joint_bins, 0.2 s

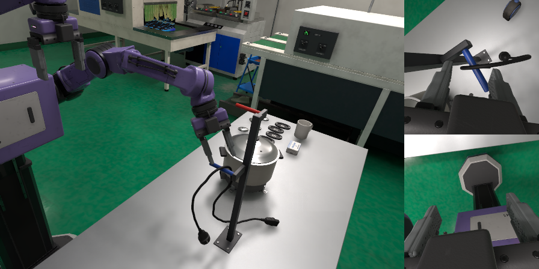R joints 146 2 87 62 83 147 -169, 356 53 558, 0 0 -100, 0 -100 0, 94. L joints 129 -5 -7 41 30 -68 -32, 755 218 375, 50 -4 -87, -66 -66 -35, 53. Torso joints 765. Camera 985 -357 809, -39 76 -52, 86 51 9

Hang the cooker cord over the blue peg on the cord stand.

128 127 127 127 128 128 127 255 163 125 130 178 126 146 117 161 128
